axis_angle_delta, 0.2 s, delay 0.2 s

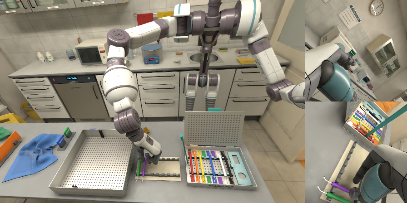R 776 -291 66, 14 -27 -95, -3 96 -27, 2, tips 22 42 153, 24 75 155, 9 54 93. L 760 229 410, 23 -97 1, -97 -23 -12, 119, tips 21 14 152, 30 -130 154, 6 -130 154. Base. Camera 1140 -125 703, -77 -22 -60, -22 97 -8

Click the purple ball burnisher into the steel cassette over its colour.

right position: 0.6 -0.8 -1.5; rotation: -0.94 -0.30 -0.19 0.5; gripper: 0.2; thumb: 0.0 0.0 0.0; index: 0.0 0.0 0.0; middle: 0.0 0.0 0.0
left position: 0.0 0.0 0.0; thumb: 0.0 0.0 0.0
base: 0.0 0.0 0.0
